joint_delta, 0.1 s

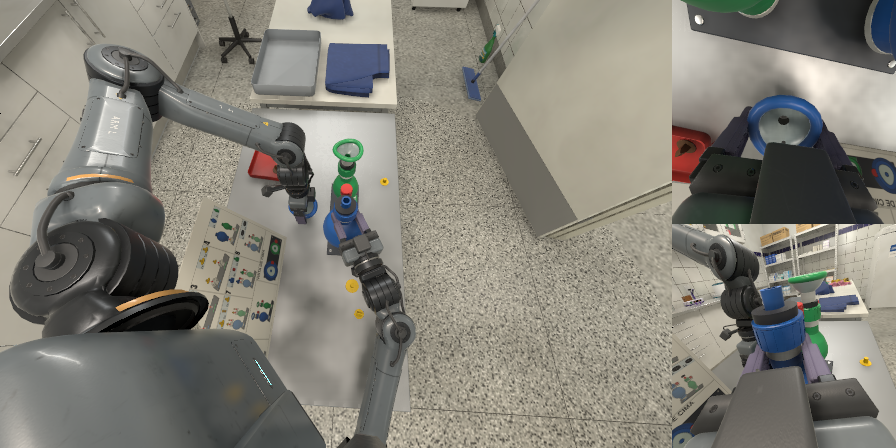R joints -3 -6 -33 101 -39 -13 3, 383 224 953, 33 94 0, 94 -33 0, 47. L joints 88 71 -121 115 -60 -14 87, 347 382 792, 0 0 -100, -69 -72 0, 84. Torso joints 399. Base. Head 49 67. Camera 198 44 1508, 25 29 -92, 76 -65 0

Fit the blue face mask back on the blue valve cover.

R500500500500500500499490 L543521532544427523534490 E499500
